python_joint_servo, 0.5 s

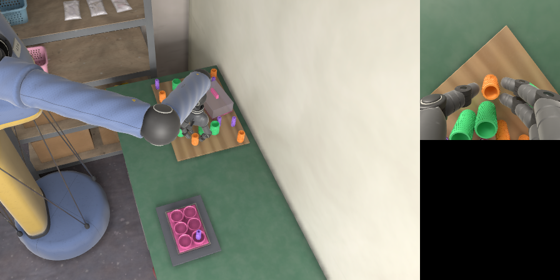R joints 89 43 -115 97 -65 -4 12, 751 -298 932, 0 0 -100, -67 74 0, 36, tips 0 -30 177, 15 29 178, -15 28 178. Torso joints 894. Camera 335 -1280 2363, 26 53 -81, 92 -38 5
arm.servo_j([1.557, 0.750, -2.004, 1.701, -1.136, -0.068, 0.203])
arm.gripper.move(0.036)
arm.move_thumb(0.000, -0.030, 0.177)
arm.move_index(0.015, 0.029, 0.178)
arm.move_middle(-0.015, 0.028, 0.178)
torso.move(0.894)

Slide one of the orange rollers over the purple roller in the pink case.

arm.servo_j([1.558, 0.750, -2.004, 1.702, -1.135, -0.068, 0.203])
arm.gripper.move(0.021)
arm.move_thumb(0.000, -0.023, 0.177)
arm.move_index(0.015, 0.020, 0.178)
arm.move_middle(-0.015, 0.021, 0.178)
